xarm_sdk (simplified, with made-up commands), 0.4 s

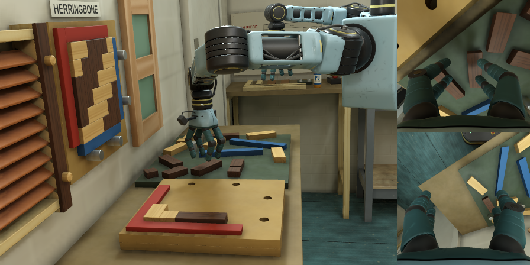R 493 -196 248, 0 0 -100, 0 100 0, 112, tips 19 -66 131, 19 66 131, -19 66 131, -19 -66 131. L 447 296 84, -3 4 -100, 99 -12 -3, 46, tips 18 31 131, 19 -31 131, -19 -31 131, -19 31 131. Base. Camera -368 1252 462, 64 -73 -24, -76 -64 -7
right.set_servo_cartesian([493.4, -195.8, 248.3, -179.9, -0.1, 180.0])
right.set_gripper_position(850)
right.move_thumb(18.6, -65.8, 131.2)
right.move_index(18.6, 65.7, 131.2)
right.move_middle(-18.6, 65.7, 131.2)
right.move_ring(-18.6, -65.7, 131.2)
left.set_servo_cartesian([447.1, 296.0, 84.1, -178.2, -1.8, 82.9])
left.set_gripper_position(346)
left.move_thumb(18.4, 30.9, 130.7)
left.move_index(18.6, -30.8, 130.9)
left.move_middle(-18.6, -30.6, 130.9)
left.move_ring(-18.6, 31.1, 130.9)
base.move(0.0, 0.0, 0.0)

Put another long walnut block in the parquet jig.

right.set_servo_cartesian([493.4, -196.3, 248.2, -180.0, 0.0, 180.0])
left.set_servo_cartesian([472.1, 262.6, 82.3, -179.6, -0.2, 89.4])
left.set_gripper_position(353)
left.move_index(18.6, -31.6, 131.0)
left.move_middle(-18.6, -30.1, 131.0)
left.move_ring(-18.6, 31.2, 130.9)
base.move(0.1, 0.0, 0.0)
